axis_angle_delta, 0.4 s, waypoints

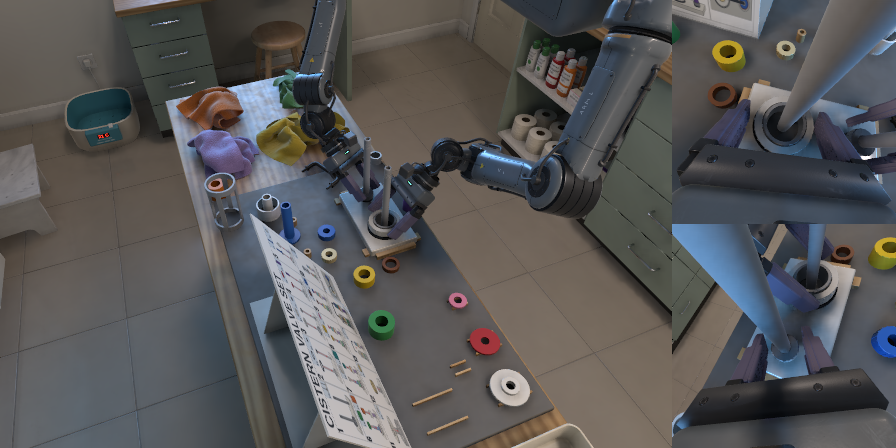R 369 -52 839, -37 64 -68, 87 50 0, 47. L 371 59 839, 73 6 -68, 8 -100 0, 87. Base. Camera 741 789 1697, -22 -65 -73, -94 35 -2

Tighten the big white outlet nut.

right position: 0.1 0.0 0.1; rotation: -0.90 -0.34 -0.29 0.1; gripper: 2.6
left position: 0.1 -0.1 0.0; rotation: 0.10 -0.92 -0.38 0.2; gripper: 6.6
base: 0.0 0.0 0.0
